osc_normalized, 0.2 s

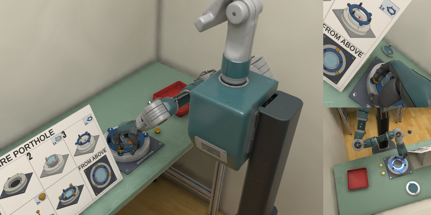R 410 43 81, 1 9 -100, 100 8 1, 39, tips 15 19 124, 23 74 125, 6 72 124, -10 40 66, -21 39 59. Base. Camera -366 871 1112, 48 -64 -60, -78 -62 3

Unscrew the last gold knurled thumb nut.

[0.126, -0.004, -0.015, 0.000, 0.000, 0.000, 0.17, 0.000, 0.000, 0.000, 0.000, 0.000, 0.000, 0.000, 0.000, 0.000, 0.000, 0.000, 0.000, 0.000, 0.000, 0.000, 0.000, 0.000, 0.000]
